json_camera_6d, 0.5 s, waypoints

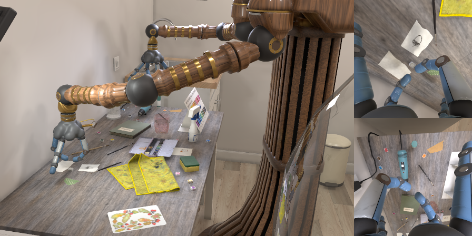R -146 -226 2285, -2 95 32, 51 29 -81, 21, tips 0 -20 163, 144 0 160, 0 20 163, -146 0 157. L -443 178 1605, -3 96 29, 98 9 -19, 20, tips 0 20 163, 146 0 157, 0 -20 163, -146 0 157. Base. Camera 749, 3 -95 -33
{"right": {"position": [-0.146, -0.226, 2.285], "rotation": [0.858, -0.147, 0.493, 0.514, 0.291, -0.807], "gripper": 0.021, "thumb": [0.000, -0.020, 0.163], "index": [0.144, 0.000, 0.160], "middle": [0.000, 0.020, 0.163], "ring": [-0.146, 0.000, 0.157]}, "left": {"position": [-0.443, 0.178, 1.605], "rotation": [0.206, -0.281, 0.937, 0.978, 0.089, -0.188], "gripper": 0.020, "thumb": [0.000, 0.020, 0.163], "index": [0.146, 0.000, 0.157], "middle": [0.000, -0.020, 0.163], "ring": [-0.146, 0.000, 0.157]}, "base": [0.000, 0.000, 0.000]}

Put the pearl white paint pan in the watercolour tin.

{"right": {"position": [-0.146, -0.226, 2.285], "rotation": [0.858, -0.147, 0.493, 0.514, 0.290, -0.807], "gripper": 0.020, "thumb": [0.000, -0.020, 0.162], "index": [0.147, 0.000, 0.156], "middle": [0.000, 0.020, 0.162], "ring": [-0.146, 0.000, 0.157]}, "left": {"position": [-0.446, 0.212, 1.618], "rotation": [0.152, -0.286, 0.946, 0.988, 0.075, -0.136], "gripper": 0.021, "thumb": [0.000, 0.020, 0.163], "index": [0.146, 0.000, 0.157], "middle": [0.000, -0.020, 0.162], "ring": [-0.147, 0.000, 0.157]}, "base": [0.000, 0.000, 0.000]}
